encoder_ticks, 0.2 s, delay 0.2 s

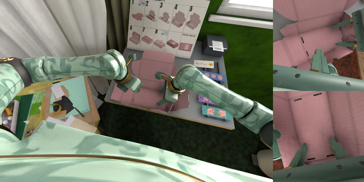R joints 50 27 -70 99 85 -90 -1, 414 -39 828, 0 32 -95, 100 2 1, 60. L joints 57 41 -76 122 78 -84 73, 393 76 898, 19 -37 -91, -49 -84 24, 0. Torso joints 355. Base. Camera 124 15 1373, 48 11 -87, 23 -97 0
2622,2352,1249,3178,3012,1029,2034,60,2698,2518,1188,3439,2931,1097,2882,0,355,0,0,2048

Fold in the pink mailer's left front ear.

2602,2344,1247,3151,2984,1057,2006,60,2543,2721,1213,3572,2740,1420,2484,0,355,0,0,2048
